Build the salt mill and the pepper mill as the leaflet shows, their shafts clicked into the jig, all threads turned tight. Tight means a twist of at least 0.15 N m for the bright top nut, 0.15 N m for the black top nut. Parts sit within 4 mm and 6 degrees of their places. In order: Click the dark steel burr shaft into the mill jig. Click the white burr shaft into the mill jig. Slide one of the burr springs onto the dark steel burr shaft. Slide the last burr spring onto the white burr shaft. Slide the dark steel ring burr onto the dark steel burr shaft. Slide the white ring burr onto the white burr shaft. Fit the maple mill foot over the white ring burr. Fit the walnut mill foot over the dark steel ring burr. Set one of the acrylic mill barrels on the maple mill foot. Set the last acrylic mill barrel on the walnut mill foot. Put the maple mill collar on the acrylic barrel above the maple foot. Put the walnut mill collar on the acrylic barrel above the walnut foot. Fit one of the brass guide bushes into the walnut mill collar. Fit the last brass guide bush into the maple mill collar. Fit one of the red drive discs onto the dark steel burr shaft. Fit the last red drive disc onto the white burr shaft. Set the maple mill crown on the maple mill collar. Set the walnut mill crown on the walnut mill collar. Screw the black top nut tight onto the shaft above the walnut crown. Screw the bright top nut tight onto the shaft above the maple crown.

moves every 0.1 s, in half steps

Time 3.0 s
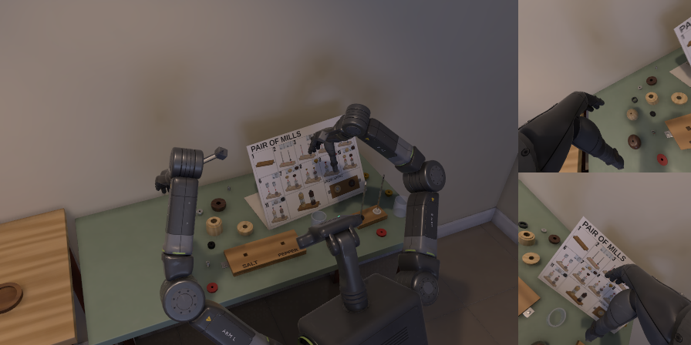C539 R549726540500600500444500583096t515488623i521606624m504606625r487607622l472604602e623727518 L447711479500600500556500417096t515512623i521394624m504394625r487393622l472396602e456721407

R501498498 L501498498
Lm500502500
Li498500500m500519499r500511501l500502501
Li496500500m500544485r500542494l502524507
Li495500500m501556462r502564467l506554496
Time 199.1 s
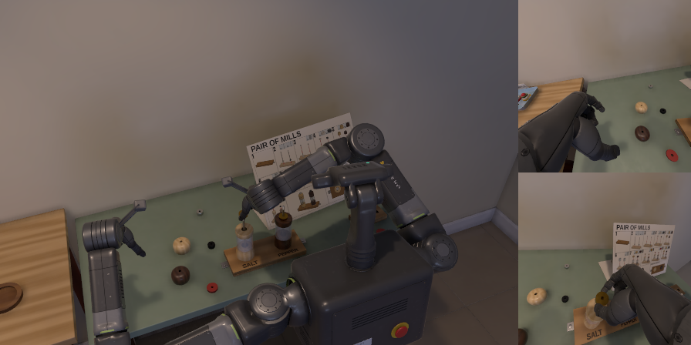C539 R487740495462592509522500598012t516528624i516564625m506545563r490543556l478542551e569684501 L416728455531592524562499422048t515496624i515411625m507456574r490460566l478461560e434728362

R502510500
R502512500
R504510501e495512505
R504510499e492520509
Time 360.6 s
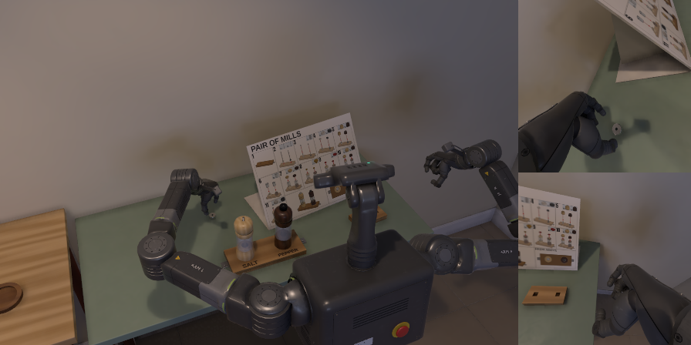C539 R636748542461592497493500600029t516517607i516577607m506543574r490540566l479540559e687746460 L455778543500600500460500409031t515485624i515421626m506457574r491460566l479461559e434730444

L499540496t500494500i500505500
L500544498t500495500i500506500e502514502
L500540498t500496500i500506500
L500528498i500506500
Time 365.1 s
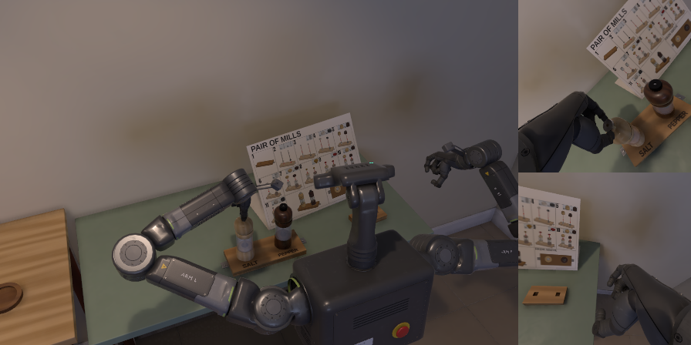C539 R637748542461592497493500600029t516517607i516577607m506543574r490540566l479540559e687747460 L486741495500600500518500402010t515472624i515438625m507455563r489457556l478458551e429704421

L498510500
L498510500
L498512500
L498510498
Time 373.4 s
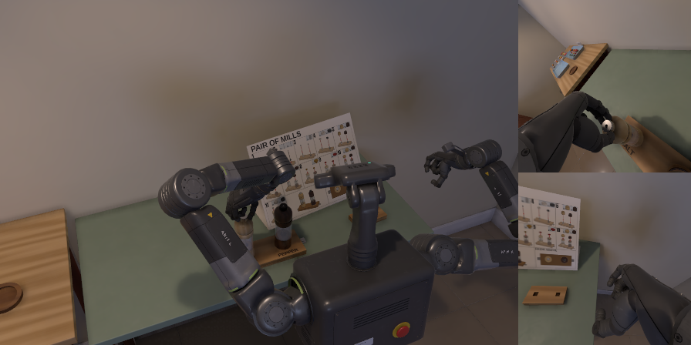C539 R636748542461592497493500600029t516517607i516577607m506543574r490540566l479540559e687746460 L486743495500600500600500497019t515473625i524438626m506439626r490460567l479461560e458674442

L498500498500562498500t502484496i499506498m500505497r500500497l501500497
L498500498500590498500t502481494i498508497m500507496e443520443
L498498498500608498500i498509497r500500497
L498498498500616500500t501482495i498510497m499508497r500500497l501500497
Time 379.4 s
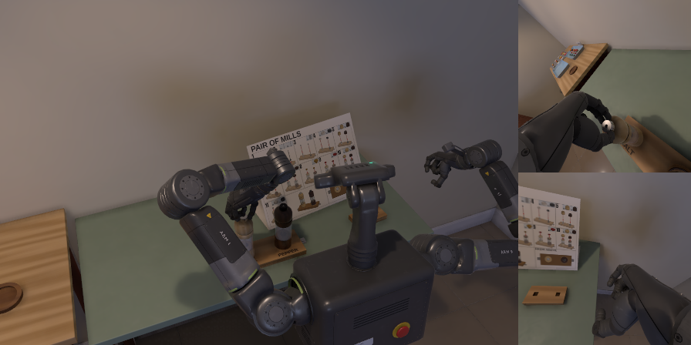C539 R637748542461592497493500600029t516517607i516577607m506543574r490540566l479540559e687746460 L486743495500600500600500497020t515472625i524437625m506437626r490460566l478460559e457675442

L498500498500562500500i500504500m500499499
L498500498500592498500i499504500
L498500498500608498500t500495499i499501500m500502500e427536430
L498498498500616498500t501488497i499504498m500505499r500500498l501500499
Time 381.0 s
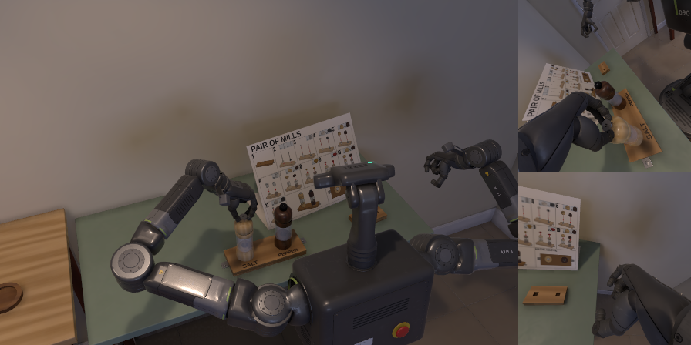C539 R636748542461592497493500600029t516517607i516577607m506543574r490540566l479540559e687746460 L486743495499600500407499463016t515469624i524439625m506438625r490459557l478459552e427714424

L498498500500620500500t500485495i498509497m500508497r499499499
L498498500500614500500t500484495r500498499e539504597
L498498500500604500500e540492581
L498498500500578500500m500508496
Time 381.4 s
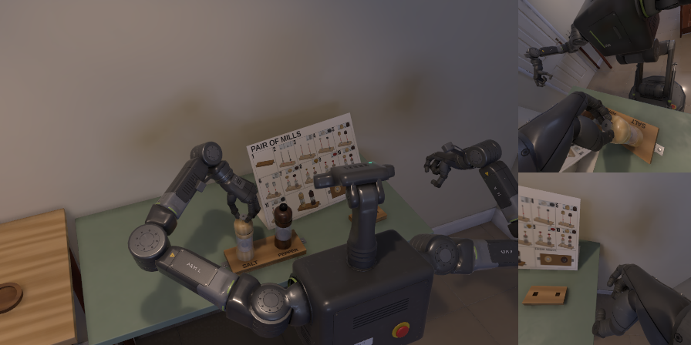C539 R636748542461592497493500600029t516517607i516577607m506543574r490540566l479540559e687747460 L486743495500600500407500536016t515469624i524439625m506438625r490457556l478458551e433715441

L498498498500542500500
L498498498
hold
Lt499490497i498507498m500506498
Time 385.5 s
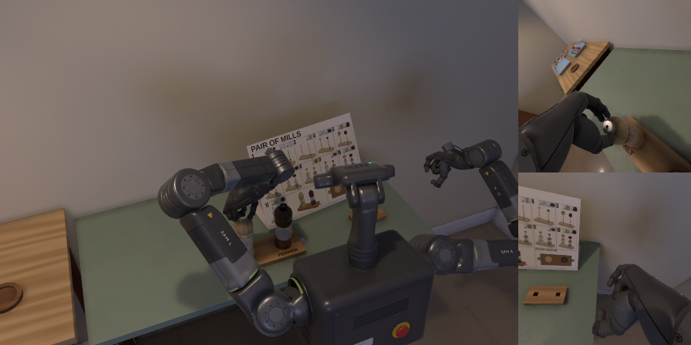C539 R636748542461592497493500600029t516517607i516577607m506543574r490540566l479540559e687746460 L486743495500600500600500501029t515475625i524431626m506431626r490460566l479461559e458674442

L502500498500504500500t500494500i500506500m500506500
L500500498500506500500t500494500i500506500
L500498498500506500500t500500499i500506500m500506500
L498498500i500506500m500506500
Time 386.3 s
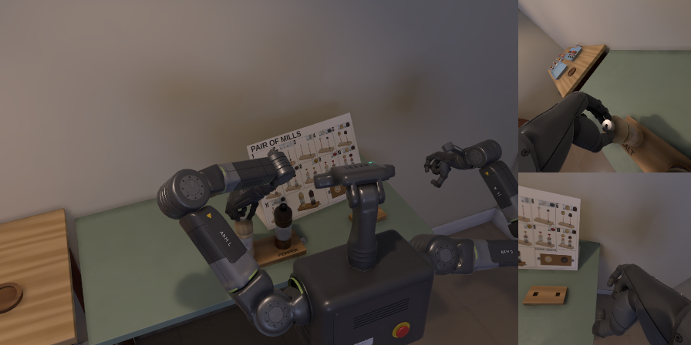C539 R637748542461592497493500600029t516517607i516577607m506543574r490540566l479540559e687746460 L487743495500600500600500491018t515470624i524438625m506438626r490460565l479461559e456675441

L496498497500590500500i499509497r500500497e443520445
L496500499500610498500t501483495m500509496r500500497l501499497
L498498500500618500500m500508497e419550420
L498500500500620500500r500500497l500500498
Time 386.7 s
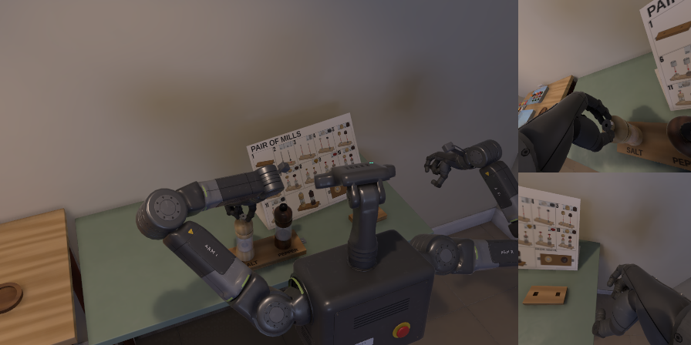C539 R636748542461592497493500600029t516517607i516577607m506543574r490540566l479540559e687746460 L486743495500600500574499433017t516470624i524438625m506438625r491460561l479460555e444681429

L498500498500620500500r500500497l500500498e424576415
L498500498500620498500
L498498500502614498500
L498500500502610498500r499499498l500499498e464568455
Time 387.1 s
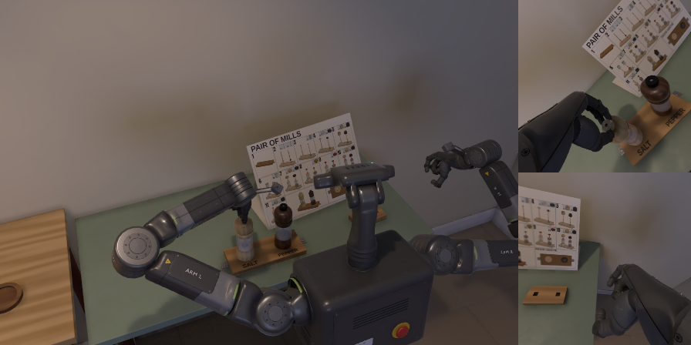C539 R636748542461592497493500600029t516517607i516577607m506543574r490540566l479540559e687747460 L486743495500600499507499400017t516470624i524438625m506438625r491460558l479460553e431696415

L498500500500606498500
L498498500500604500500e479562502
L498500500500606500500e482576531
L498500500500612500500r500498499l500499499
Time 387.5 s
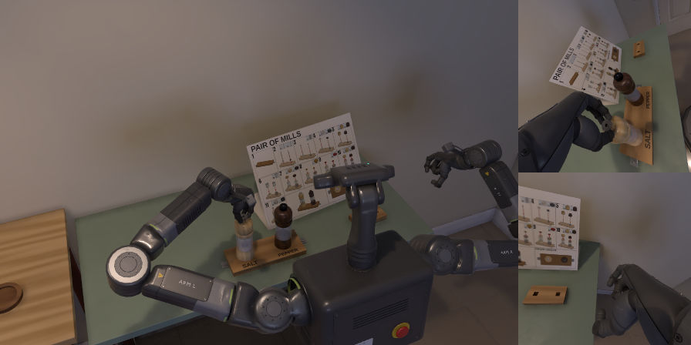C539 R636748542461592497493500600029t516517607i516577607m506543574r490540566l479540559e687747460 L486743495499600499442499419017t516470624i524438625m506438625r490459557l478459551e426708414

L498500500500618498500
L500500500502622498500
L500500500502622498500
L500500498500620500500
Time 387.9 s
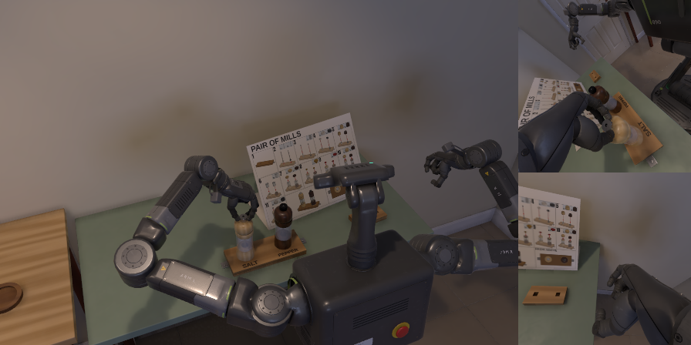C539 R636748542461592497493500600029t516517607i516577607m506543574r490540566l479540559e687747460 L486743495500600500402500482017t516470624i524438625m506438625r490458556l478458551e428714428

L500500498500616500500e539502597
L500498498500602500500
L500498498500578500500e534488559
L498500498500542502500
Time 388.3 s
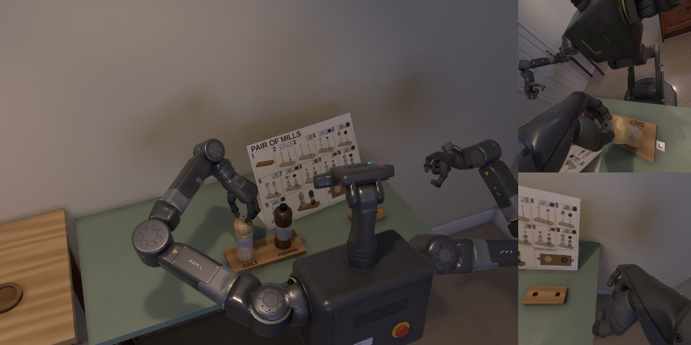C539 R636748542461592497493500600029t516517607i516577607m506543574r490540566l479540559e687747460 L486743495501600500412501547017t516470624i524438625m506438625r490458556l478458551e435715443

hold
hold
hold
hold
hold
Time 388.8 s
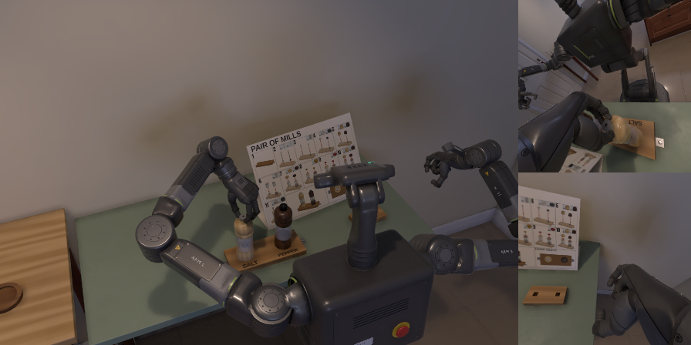C539 R636748542461592497493500600029t516517607i516577607m506543574r490540566l479540559e687746460 L486743495500600500415500552016t516470624i524438625m506438625r490458556l478458551e436714445

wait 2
L499500496
hold
Lt499483494r500499500
hold
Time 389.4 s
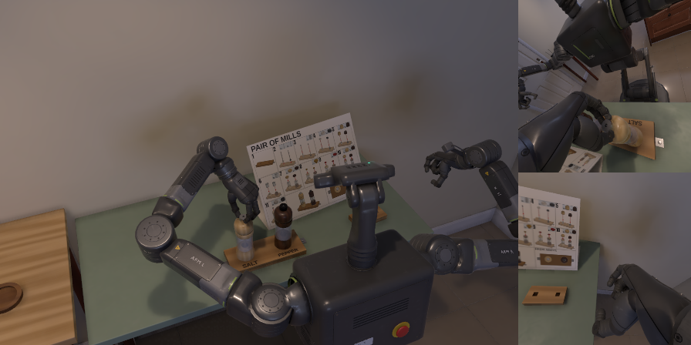C539 R636748542461592497493500600029t516517607i516577607m506543574r490540566l479540559e687746460 L486743495500600500415500552016t515470624i524438625m506438625r490457556l478458551e436714445

Lt500486496i498507498m500506497
L498500498500498500500t501495499i499502499m500503499
L500500498500496500500t501500500i500499500m500499500r500501500
Lt501501500i501498500m500499500
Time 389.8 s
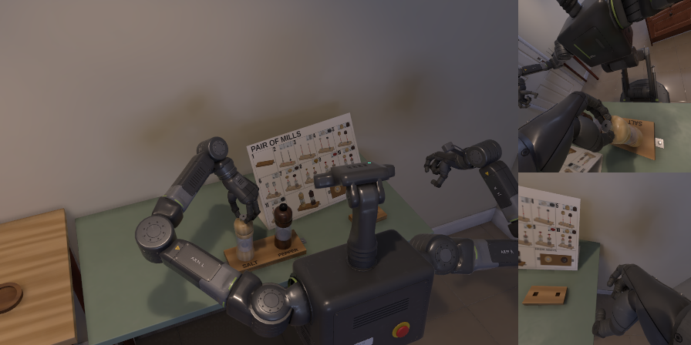C539 R636748542461592497493500600029t516517607i516577607m506543574r490540566l479540559e687746460 L486744495500600500414500551019t515471624i524438625m506437625r490457556l478458551e436714444

L498500498500494500500t501501500i501498500m500498500
L498500498500470500500t500502500i500497500m500498500
L498498498500440500500t500504500i500495500m500495500r500500501l500500501
L498498498502412500500r500501504l501502503e465496426
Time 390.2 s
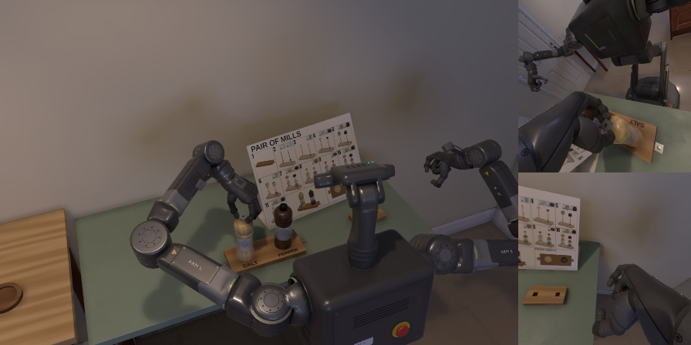C539 R636748542461592497493500600029t516517607i516577607m506543574r490540566l479540559e687746460 L486744495499600499404500528026t515474625i524433625m506433625r490458557l478458551e433714440

L496498497502394500500t500502500l501502505
L498498498502384498500i499499500r500502507l500501503
L498498498502380498500r500501505l500501502e471490403
L500498498500382498500r500501505l500500503
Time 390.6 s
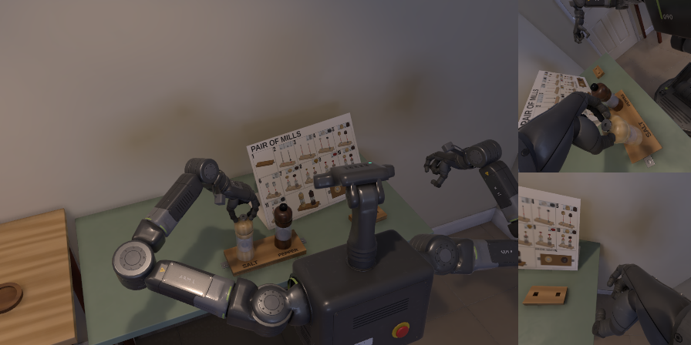C539 R636748542461592497493500600029t516517607i516577607m506543574r490540566l479540559e687746460 L486744495499600500411499455029t515476624i524432625m506431625r490460564l478461555e427713424

L498498498500384500500r500500502
L500498498500388500500r500500502l500500503e498470453
L500498500502390500500
L500498500502390498500
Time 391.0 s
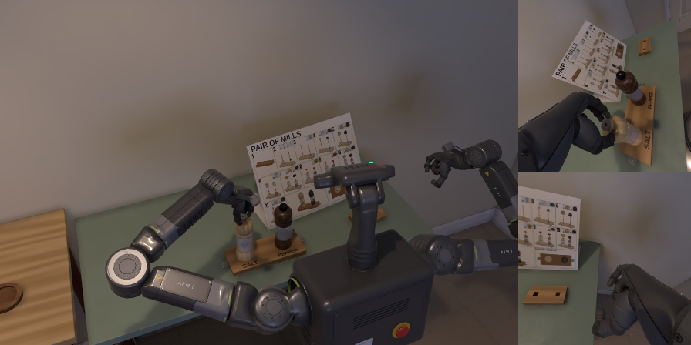C539 R636748542461592497493500600029t516517607i516577607m506543574r490540566l479540559e687746460 L486744495499600500463499407029t515476624i523432625m506431625r490460566l478461558e426708414

L500498500500390498500l501500501e519450520
L498498500500388498500
L498498502500386500500
L498498502500382500500e556424581
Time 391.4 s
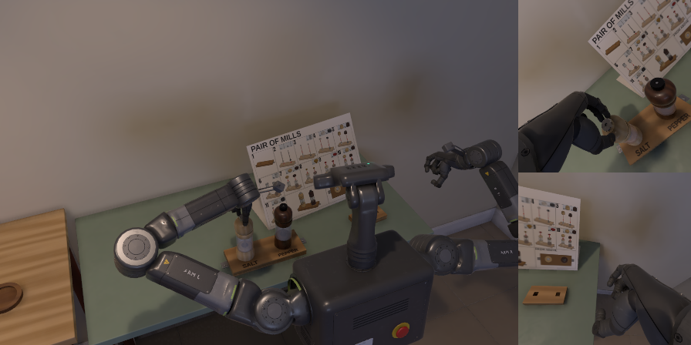C539 R636748542461592497493500600029t516517607i516577607m506543574r490540566l479540559e687747460 L486744495500600500534500406029t515476624i523432625m506431625r490460566l479461559e431698420

L500500500500378500500
L498500500500378502500
L500500500498380502500e586428583
L498500500498386500500e596424564
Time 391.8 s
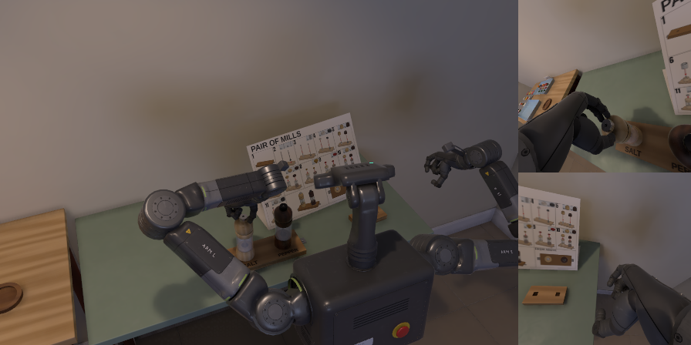C539 R637748542461592497493500600029t516517607i516577607m506543574r490540566l479540559e687747460 L486744495500600500591500458029t515476624i523432625m506431625r490460566l479461559e444685436

L498498498498398500500e591430545
L498498498500422500500
L498498498500456500500
hold
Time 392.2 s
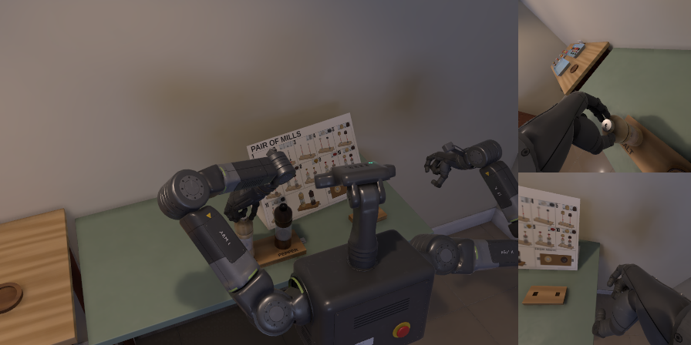C539 R637748542461592497493500600029t516517607i516577607m506543574r490540566l479540559e687746460 L486744495500600500600500501029t515476624i523432625m506431625r490460566l479461559e456676443

hold
hold
hold
hold
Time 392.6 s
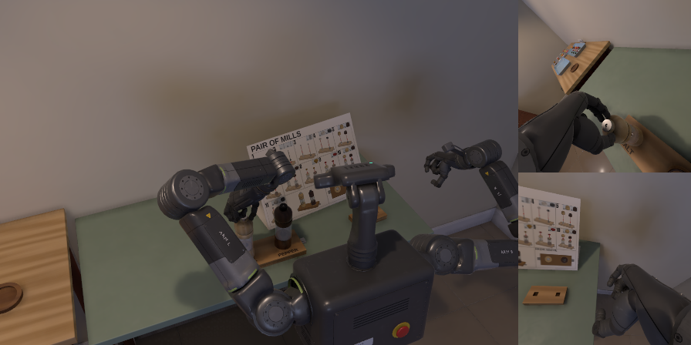C539 R636748542461592497493500600029t516517607i516577607m506543574r490540566l479540559e687746460 L486744495500600500600500501029t515476624i523432625m506431625r490460566l479461559e457676443

L500498500
hold
hold
L498498500
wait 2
L496500499500504500500t500497500i500501500m500502500
L496500499500506500500t500495500i500504500m500505500
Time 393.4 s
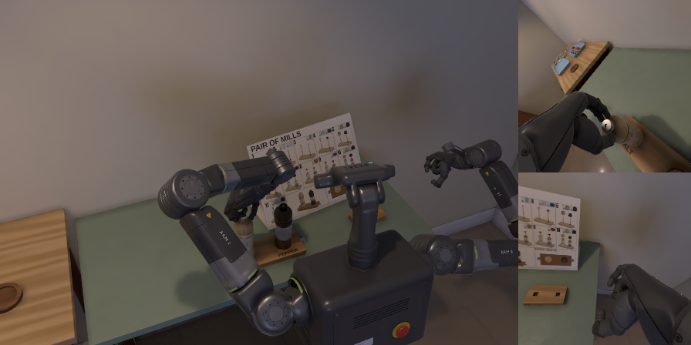C539 R637748542461592497493500600029t516517607i516577607m506543574r490540566l479540559e687746460 L486744495500600500600500500028t515475624i523432625m506432625r490460566l479461559e457676443

L496500497500506500500t500495500m500505500
L498498498t500495500i500504500m500505500
Lt499500500i500504501m500505500
L498498500500504500500m500505500
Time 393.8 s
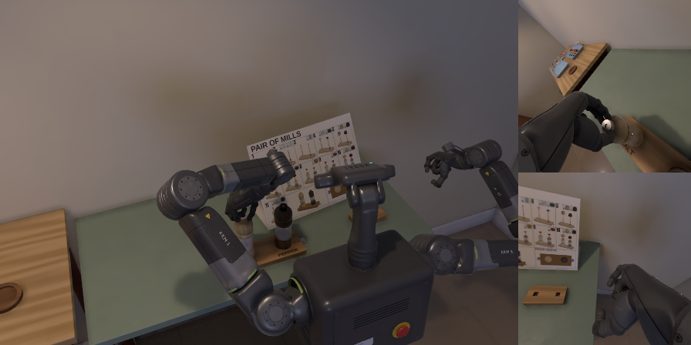C539 R637748542461592497493500600029t516517607i516577607m506543574r490540566l479540559e687746460 L486744495500600500600500498020t515472625i523436625m506438626r490460566l479461559e456676443

L498500500500530500500i500505500m500501500
L498500498500562500500t500494499i500502499m500502499e468506466
L498498498500592498500t501487497i499505498m500504498r500500498l500500499
L498498498500608498500t502482495i499507497m500508496r500500497l500500497
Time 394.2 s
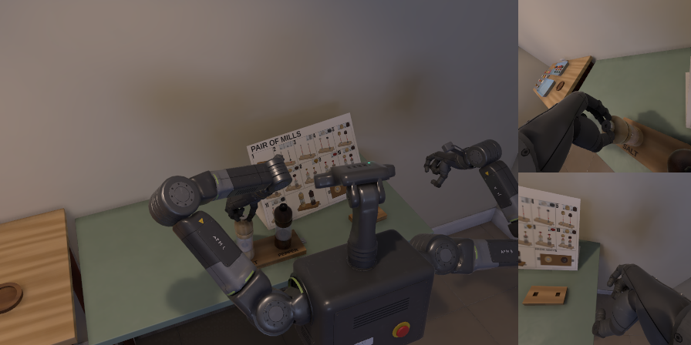C539 R636748542461592497493500600029t516517607i516577607m506543574r490540566l479540559e687746460 L486744495500600500593500464018t515471625i524438626m506439626r490460566l479461559e450678437

L498498498500616498500t501487496i499506498m500507497e421554420
L498498498502620500500r500500497
L500498498502620500500t500487496i499506498r500500497l501499498e427572411
L498498500502618500500t500485496i499507498m500507497l501499498
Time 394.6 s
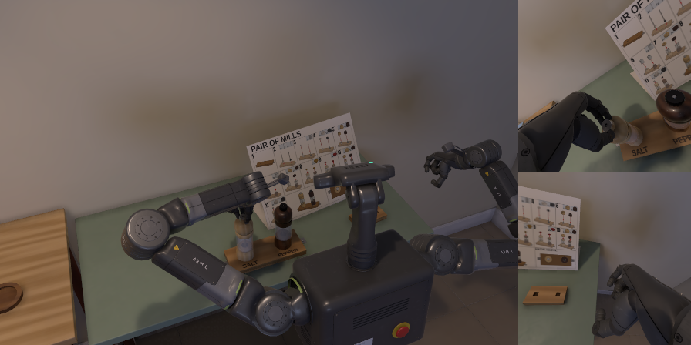C539 R636748542461592497493500600029t516517607i516577607m506543574r490540566l479540559e687747460 L486744495500600500543500410016t516470624i524438625m506439625r490460562l479461556e435689422

L498498500500614500500t500484495i498508497m500508496r500500497l501499498
L498498498500608500500t500483495i498509497m500509496r500500497l500500498
L498496498500604500500l500500498
L500496500500604498500r500499497l500500498e478560496
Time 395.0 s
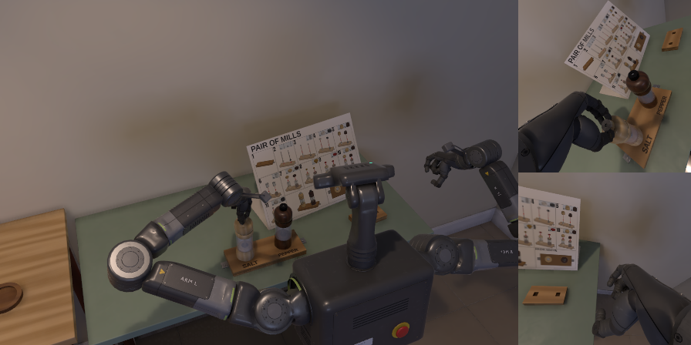C539 R636748542461592497493500600029t516517607i516577607m506543574r490540566l479540559e687747460 L486744495499600500472499404016t516469624i524438625m506439625r491460559l479460553e428703413

L498496500500606498500e484572530
L498498498500612498500t500486496i499508498m500508497l500499499
L498498498500618500500t500484495m500509496r499499499
L498496498500620500500t500486496m500508497l500499499
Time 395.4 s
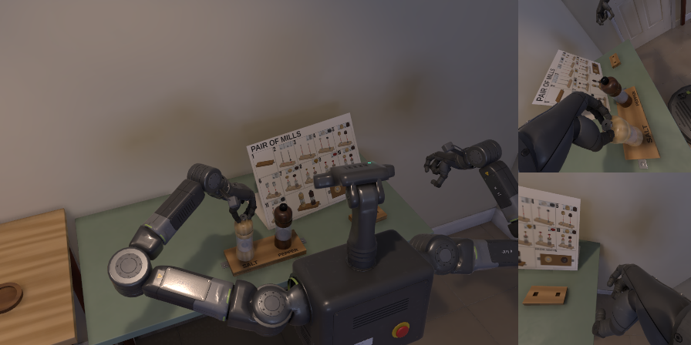C539 R636748542461592497493500600029t516517607i516577607m506543574r490540566l479540559e687746460 L486744495500600500416500445016t516469624i524438626m506439626r490459557l479459552e426714420

L498498498500622500500t499488497i498507498r499499499
L498498498500622500500t499489497m499507497r500498499l500499499
L498498498500614500500e540498595
L498498498500600500500t500489497
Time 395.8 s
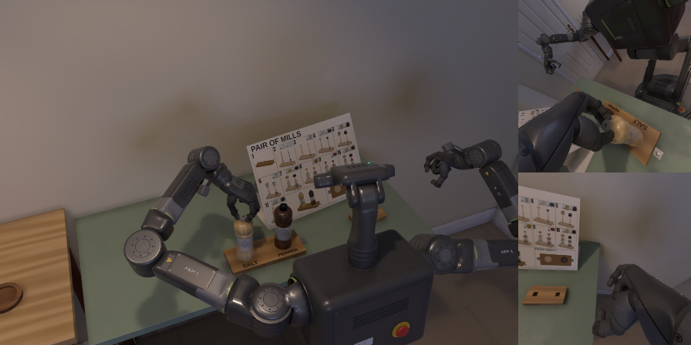C539 R637748542461592497493500600029t516517607i516577607m506543574r490540566l479540559e687746460 L486744495500600500402500520016t516470624i524438626m506439626r490457556l478458551e431716437

L498496498500576500500e534486559
L498496498500542500500
hold
hold
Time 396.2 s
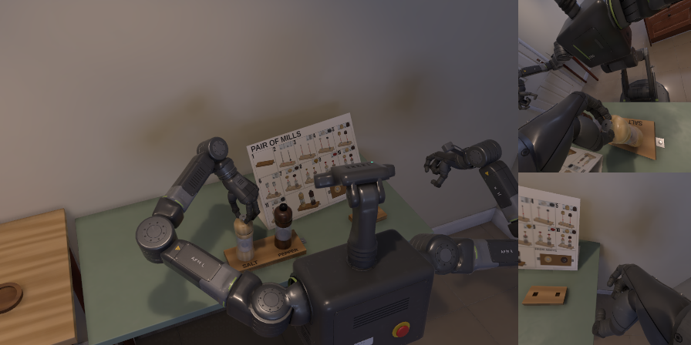C539 R636748542461592497493500600029t516517607i516577607m506543574r490540566l479540559e687746460 L486744495500600500415500552016t516470624i524438626m506439626r490457556l478458551e436715445

hold
L498498498500496500500t500491497i499506498m500506497
L498498498500494500500t500497499i500502499m500502499
Lt500501500i500499500m500499500
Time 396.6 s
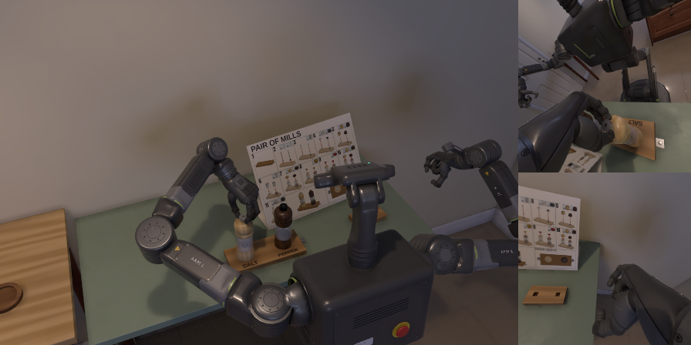C539 R636748542461592497493500600029t516517607i516577607m506543574r490540566l479540559e687746460 L486744495500600500414500550017t516470624i524438626m505438626r490457556l478458551e436715445

L496496497502492500500t500501500
L498496498502468500500t500502500i500498500m500498500
L498498498500438500500t500502500i500498500m500498500
L498498498500408500500t500505500i500494500m500494500r500501501l500501501e463494422
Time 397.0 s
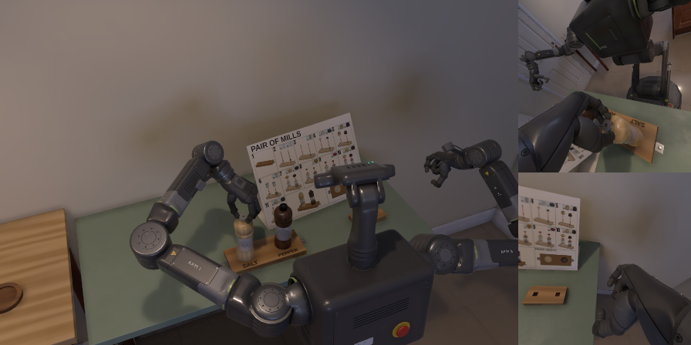C539 R636748542461592497493500600029t516517607i516577607m506543574r490540566l479540559e687746460 L486744495500600500403500526022t515473624i524435626m505436626r490457556l478458551e433715440

L496498497500392500500t500503500r500502504l500502504
L498498498500384500500i500497500l501503504
L498498498500382500500m501499500r500501507l500501504e472488407
L500498498502382498500r500501505
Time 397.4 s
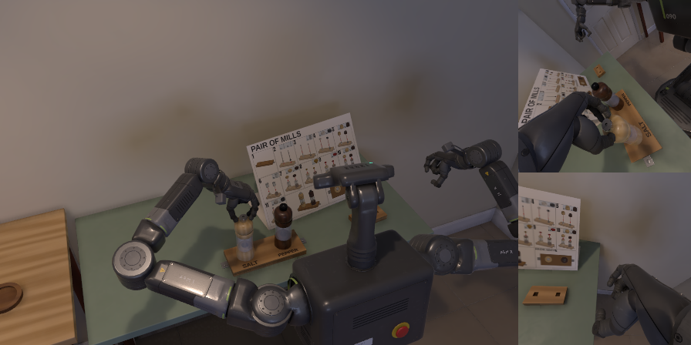C539 R636748542461592497493500600029t516517607i516577607m506543574r490540566l479540559e687747460 L486744495499600499412499453029t515475624i524431626m506431626r490459562l478460555e427714424

L500498498502384498500r500500504l500500502
L500498498500388498500r500500502e498470453
L500498498500390500500r500500502l500500502
L498498500500392500500l500500502
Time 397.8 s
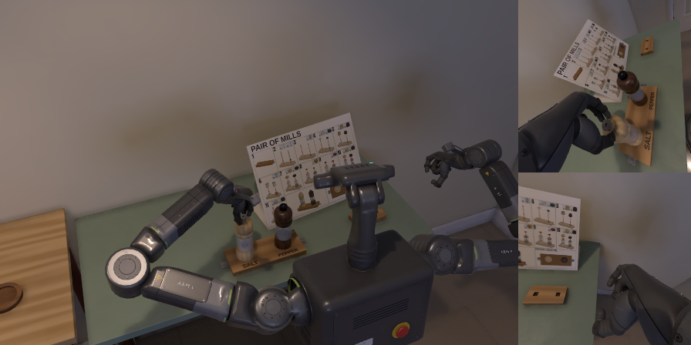C539 R636748542461592497493500600029t516517607i516577607m506543574r490540566l479540559e687746460 L486744495500600500465500406029t515475624i524431626m506431626r490459565l478460557e426708414

L500498500500392500500
L498498502500388498500r500500501l501501502e529440544
L500498500500384500500l501500501
L498498500500382500500l501500501
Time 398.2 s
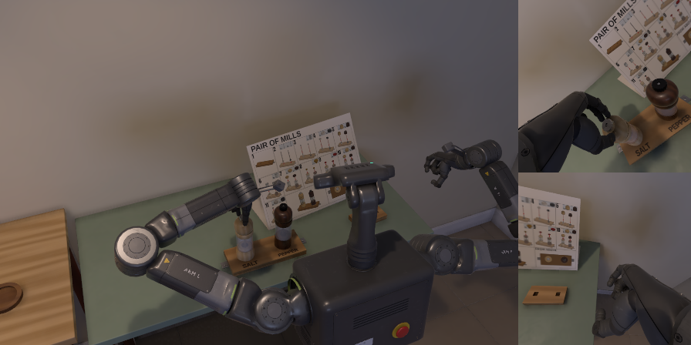C539 R636748542461592497493500600029t516517607i516577607m506543574r490540566l479540559e687746460 L486744495500600500537500407029t515475624i524431626m506431626r490460566l479461559e431698421

L500498500500380502500e567426591
L498498502500378500500
L500498500500380502500e589426581
L498500500498386500500e599418561
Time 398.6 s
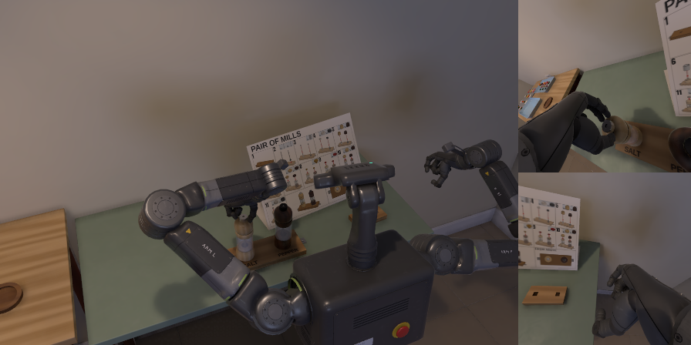C539 R637748542461592497493500600029t516517607i516577607m506543574r490540566l479540559e687747460 L486744495500600500591500460029t515475624i524431626m506431626r490460566l479461559e444685437

L498498498498400502500e590428543
L498498498500426500500e566454528
L498500498500460500500
hold
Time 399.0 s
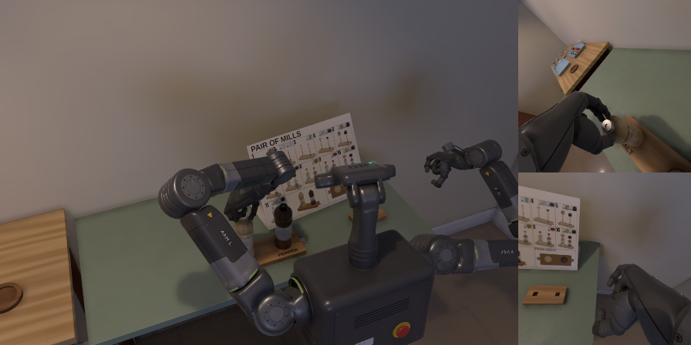C539 R637748542461592497493500600029t516517607i516577607m506543574r490540566l479540559e687746460 L486744495500600500600500501029t515475624i524431626m506431626r490460566l479461559e457675443

hold
hold
L500498498500504500500t500497500i500504500m500504500
L500498500500506500500t500495500i500507500m500506500
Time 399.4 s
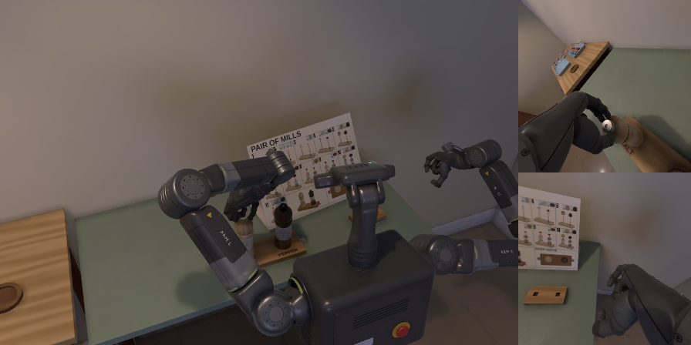C539 R636748542461592497493500600029t516517607i516577607m506543574r490540566l479540559e687746460 L486744495500600500600500500026t515474624i524433626m506433626r490460566l479461559e457675443

L498498500500506500500t500495500m500506500
Lt500495500i500507500m500506500
Lt499500500i500507500m500506500
L498500498500504500500i500507499m500501499
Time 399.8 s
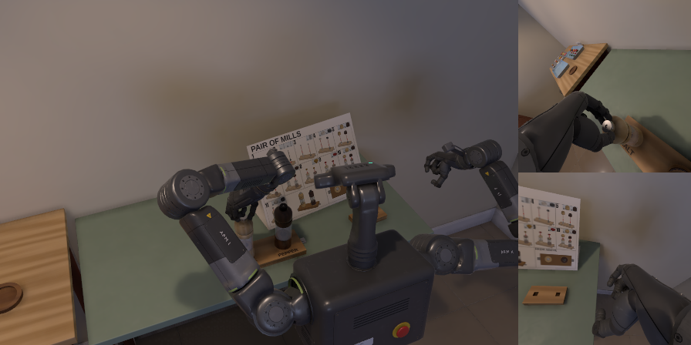C539 R636748542461592497493500600029t516517607i516577607m506543574r490540566l479540559e687746460 L486743495500600500600500498019t515473625i525440627m507439627r490460566l479461559e457675442

L498500498500530500500t500492498i499504498m500504498r500500499
L500500498500562498500t501484496i498505498m499506497r500500497l500500498
L500498498500592498500t502479494i498507497m499508497e443520445
L498498498500608500500i498509497m499508496r500500497l501500497
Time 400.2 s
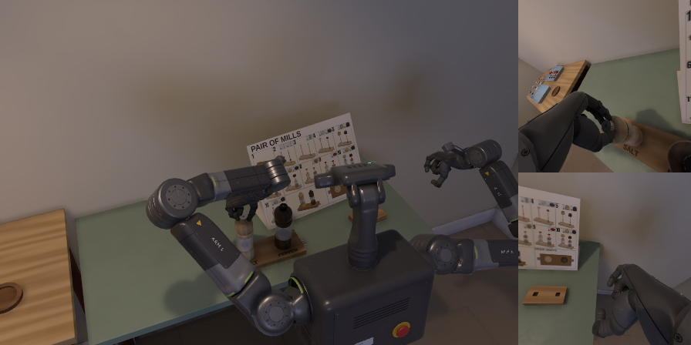C539 R636748542461592497493500600029t516517607i516577607m506543574r490540566l479540559e687746460 L486744495500600500590499456017t516471625i524439626m506439626r490460564l479461558e451677437

L498498498500616500500i498510496m500509496r500500497
L498498498500618500500l501500498e418566414
L498498498500620498500r500500497l500500498
L498498498502620498500e436580417
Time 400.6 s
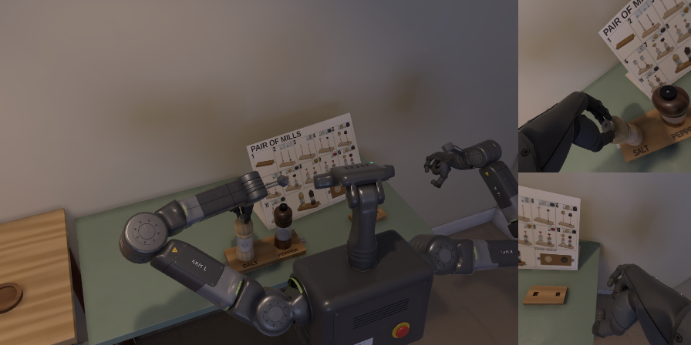C539 R636748542461592497493500600029t516517607i516577607m506543574r490540566l479540559e687747460 L487744495500600499534499406016t516471625i524439626m506439625r491460561l479460555e436689422

L496498497502614498500r500500497l500500498
L496498497502608498500
L498498500500604498500t500482495r500499497l500499498
L498498500500604498500e478566500
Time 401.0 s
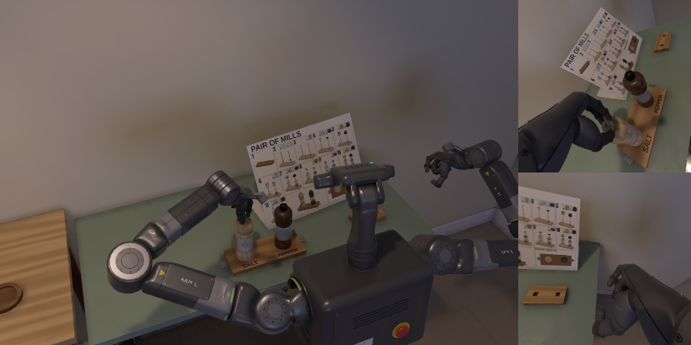C539 R637748542461592497493500600029t516517607i516577607m506543574r490540566l479540559e687747460 L487744495499600500465500406016t516470625i524439626m506439625r491459558l479460553e428702412

L498498500500608498500e483572527
L496498499500612498500t500482494r499499499l500499499e489568551
L496498499500618500500
L498498500500620500500
